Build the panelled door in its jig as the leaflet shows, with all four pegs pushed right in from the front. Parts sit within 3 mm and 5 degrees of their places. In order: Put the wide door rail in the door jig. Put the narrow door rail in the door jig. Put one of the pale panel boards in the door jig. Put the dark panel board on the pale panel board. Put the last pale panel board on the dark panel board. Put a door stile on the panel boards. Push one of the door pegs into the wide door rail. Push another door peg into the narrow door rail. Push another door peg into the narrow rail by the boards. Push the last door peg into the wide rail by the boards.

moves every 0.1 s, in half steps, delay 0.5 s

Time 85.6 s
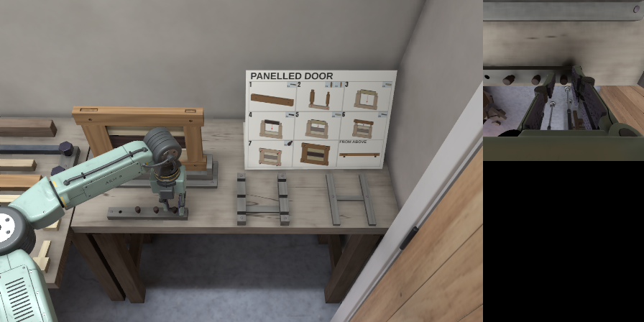C554 R465760398500600496600500500025e396696343

R500490500
R500478500
R501468502
R501468502503500501500
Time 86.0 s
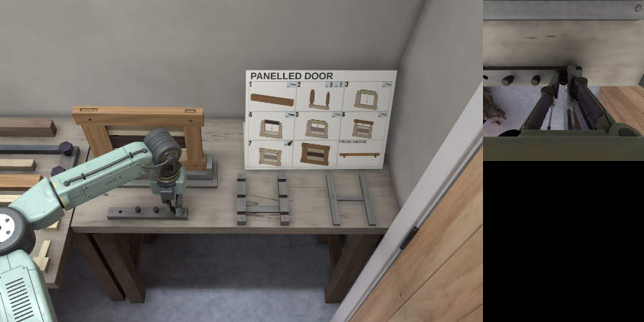C554 R465761398501600496600499500012e396697343

R503474503511500502500
R506482506522500503500e486474484
R512490510532500501500e483474483
R516494515536500500500e484482485
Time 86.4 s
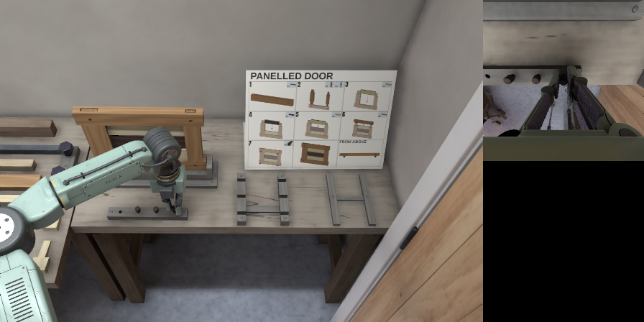C554 R465759398501600496600499500012e396696343

R519496518539500501500e489482487
R519498518537500502500
R519498518539502501500
R518502519539502501500
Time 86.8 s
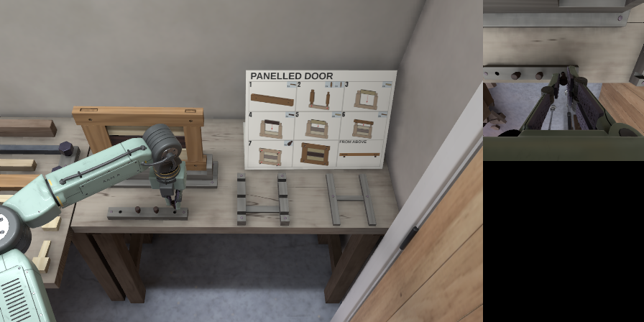C554 R466753399499600505600501500012e395692341

R516502520539500501500
R516504520539500501500
R513504519539500501500
R511504517539500501500
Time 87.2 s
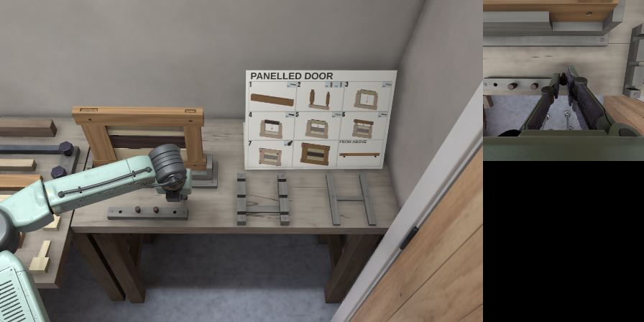C554 R470752403498595532600501501012e393688338

R510504516539502501500e506506506
R509504514539502501500
R507504514538500499500
R507506512538500499500
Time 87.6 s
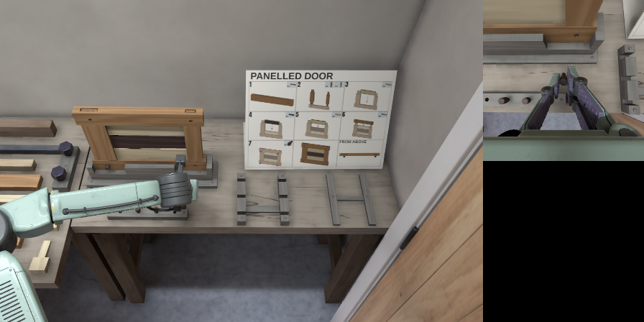C554 R473753407498582557600502501012e392687338

R506504511540500500500
R506502511540500500500
R508500510540500498500
R508500510538500499500
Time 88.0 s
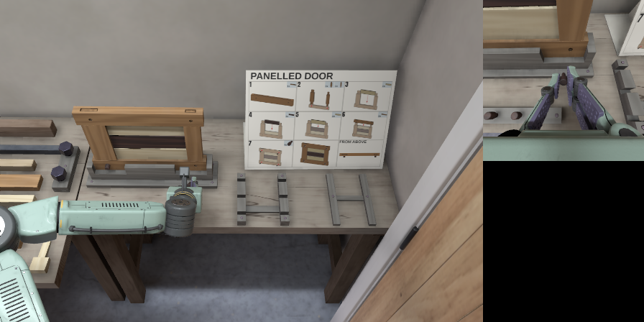C554 R475754410498563578600503501012e393689339

R508498510538500499500
R506498511536500500500
R503498509528500500500
R502498506522500501500
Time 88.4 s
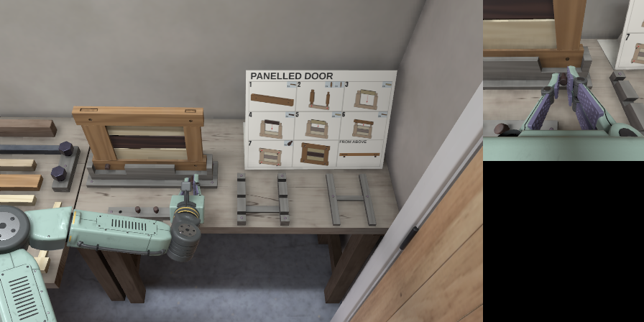C554 R477754413498538592600502501012e396696343

hold
hold
hold
R499500504
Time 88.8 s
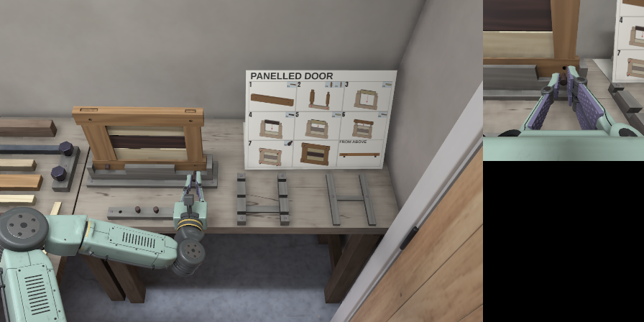C554 R478754415499512599600500501012e400705346

R499500509
R500500513
R499498515499500498500
R500500517
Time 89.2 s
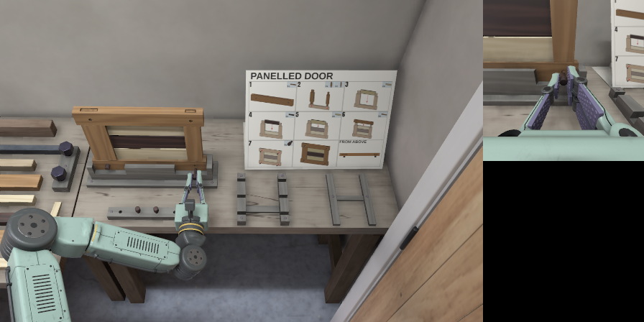C554 R479754416499502600600500501012e402707347

R499500520
R499500526
R498500530
R500500528e505494502
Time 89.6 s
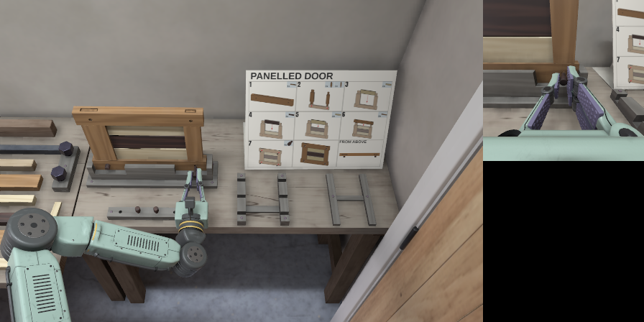C554 R479754418498502600600500502012e402707347

R499500522e505494502
R499500515e503496501
hold
hold
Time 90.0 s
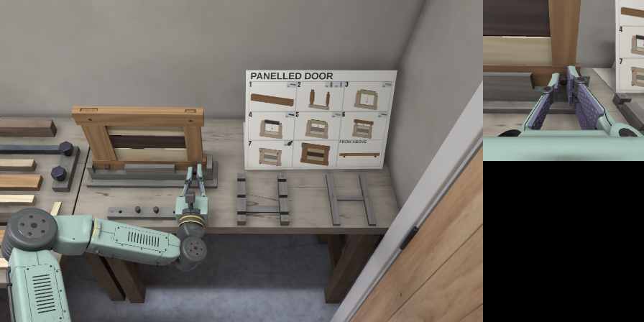C554 R479754422499503600600500501012e402708348

hold
R499500509
R499500504501500502510
hold
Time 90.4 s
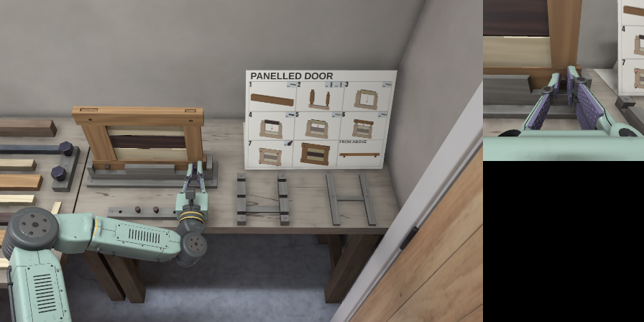C554 R479754424499503600600500501012e403707348

hold
hold
hold
hold
R499500492500500500506
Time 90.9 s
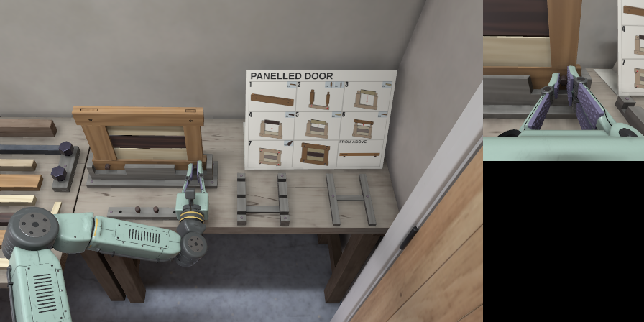C554 R479754424499503600600500501013e403707348

R498498477497500499500
R499500468489500500500
R497500469479498501500
R492500473469498503500
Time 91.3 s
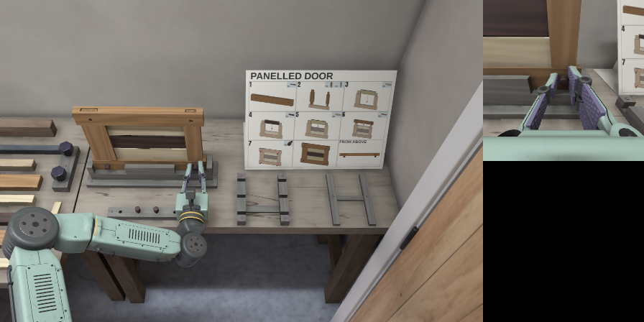C554 R479754424499503600600500501021e403707348

R488500479465500502504
R482498481462500501500
R481496482460498502500
R479496482460498502500e476452475
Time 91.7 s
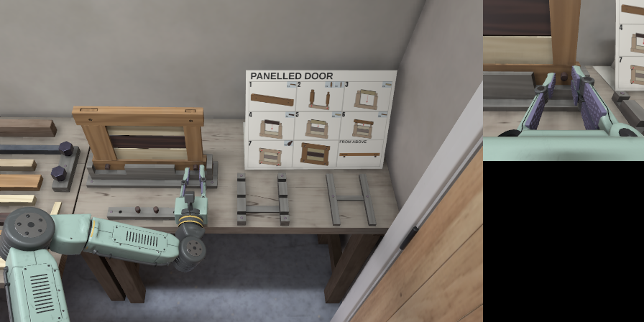C554 R478754419499508600600500501028e401706347

R477494485461498499500e477450472
R476494485461498499500
R476494485461500499500
R474494486461500499500e470492477
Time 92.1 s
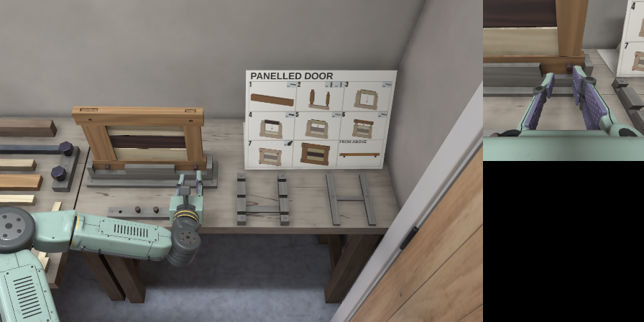C554 R475754414498533594600502502032e396699343

R472494487463498498500e473512484
R471496485461498499500
R470498483461500499500
R472498481461500499500
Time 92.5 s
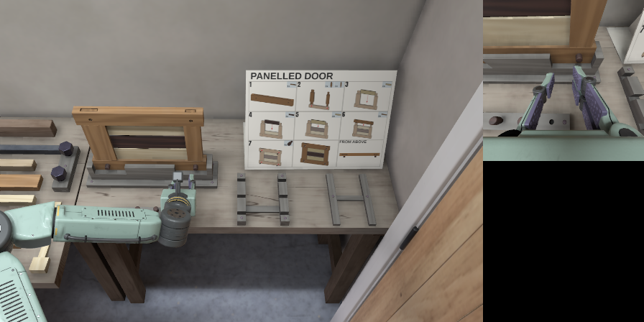C554 R470753411497559581600503502032e391689338

R472502481461498499500
R474504480461498497500
R475506477461500497500
R475508477463500498500
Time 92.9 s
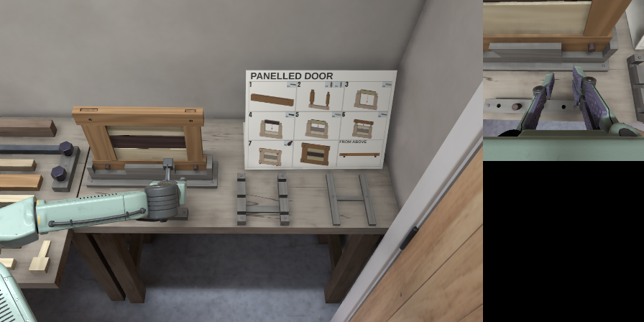C554 R465751408497579562600503502032e386688333

R477510477463500498500
R479514478463500498500e508510510
R482514481465500498500
R489512487471500498500
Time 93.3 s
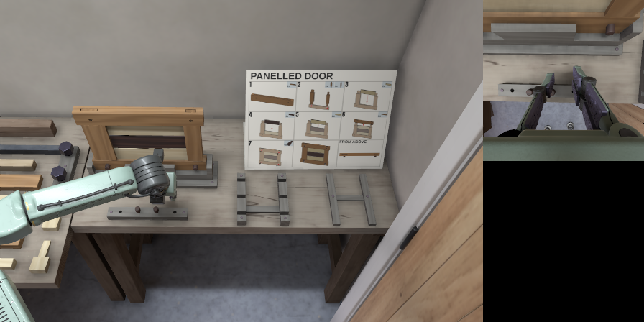C554 R459752403498593537600501502032e384687332

R495510493482500498500
R499508496491500499500
hold
R498500501
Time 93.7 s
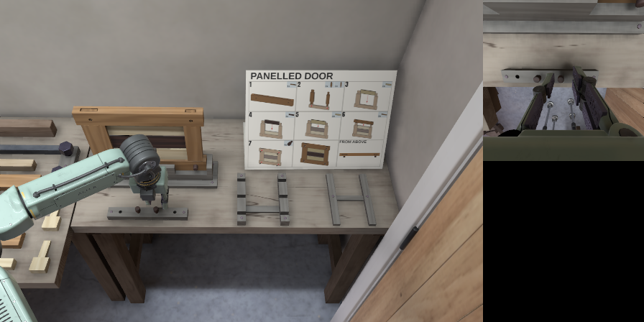C554 R454754398500599511600500501032e385690333

hold
R500500500
R500508500
R500514500501500502500
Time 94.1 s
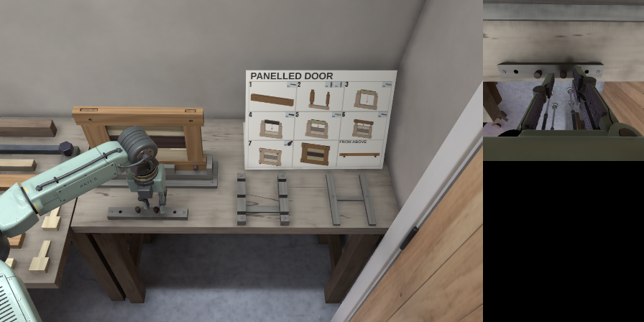C554 R453756397501600499600499501032e386693336

R500520500
R502520499503502501468
R500514500
R500508500500500500500
R500504500
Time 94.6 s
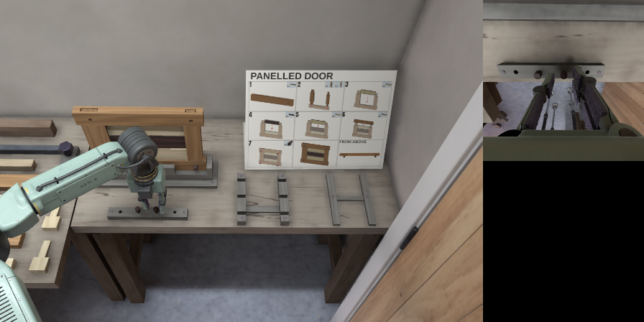C554 R453757397501600499600499501032e386693336

R500502500
hold
hold
hold
